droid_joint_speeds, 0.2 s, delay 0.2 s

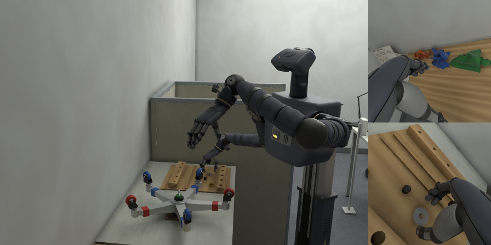R joints -39 24 69 71 79 -61 -65, 75 -688 799, 0 0 -100, 95 -31 0, 50, tips 15 14 125, 24 79 125, 6 79 125, -10 41 66, -21 39 59. L joints 103 32 -73 103 71 -98 66, 546 96 1280, 0 0 -100, -100 0 0, 96, tips 15 12 123, 21 -106 124, 4 -106 125, -13 -107 122, -28 -104 102. Torso joints 790. Base. Camera 1134 1150 1672, -42 -87 -26, -90 43 0

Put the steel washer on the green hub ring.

[0.07, 0.02, -0.03, -0.15, 0.01, 0.04, -0.12, 0.48, 0.000, 0.000, 0.000, 0.000, 0.000, 0.000, 0.000, 0.000, 0.000, 0.000, 0.000, 0.000, 0.000, 0.000, 0.000, 0.00, 0.00, 0.00, 0.00, 0.00, 0.00, 0.00, 0.00, 0.000, 0.000, 0.000, 0.000, 0.000, 0.000, 0.000, 0.000, 0.000, 0.000, 0.000, 0.000, 0.000, 0.000, 0.000, 0.000, 0.000, 0.000, 0.00]
